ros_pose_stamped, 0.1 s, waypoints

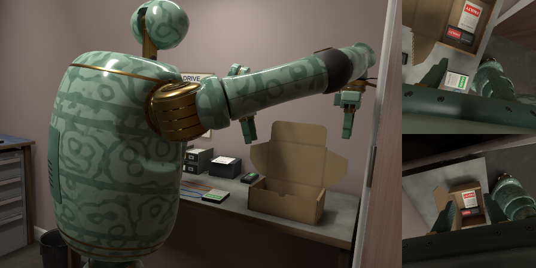R 622 -206 286, -1 1 -100, -83 -56 0, 54. L 458 29 235, 17 -22 -96, -76 -65 2, 76. Base. Camera -172 -810 410, 46 87 -16, 89 -46 5
right_pose: {position: {x: 0.6216, y: -0.2061, z: 0.2859}, orientation: {x: -0.882, y: 0.472, z: 0.008, w: 0.003}}
right_gripper: {position: 0.0544}
left_pose: {position: {x: 0.4582, y: 0.0286, z: 0.2347}, orientation: {x: 0.900, y: -0.413, z: 0.124, w: 0.067}}
left_gripper: {position: 0.0763}
base: {forward: 0.0000, left: 0.0000, turn_left: 0.000}

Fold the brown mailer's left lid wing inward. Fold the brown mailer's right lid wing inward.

right_pose: {position: {x: 0.6214, y: -0.2063, z: 0.2859}, orientation: {x: -0.882, y: 0.472, z: 0.007, w: 0.003}}
left_pose: {position: {x: 0.4576, y: 0.0312, z: 0.2362}, orientation: {x: 0.883, y: -0.448, z: 0.124, w: 0.062}}
base: {forward: -0.0002, left: 0.0003, turn_left: -0.001}
